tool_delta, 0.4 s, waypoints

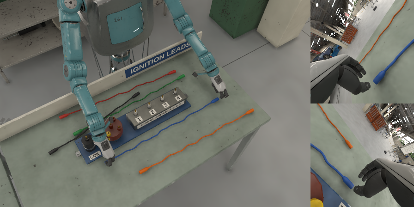R -210 1324 539, -19 98 -2, 55 9 -83, 25, tips 15 26 124, 21 67 125, 4 67 125. L 377 1329 920, 24 97 7, -54 7 84, 24, tips 15 -27 124, 21 -67 125, 4 -67 125. Base. Camera 1390, 1 84 54, 100 -2 0

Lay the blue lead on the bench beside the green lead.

R516502523500500500494t500504500i500496500m500497500 L522502519500500500496t501497500i500502500m500503500 B500499500
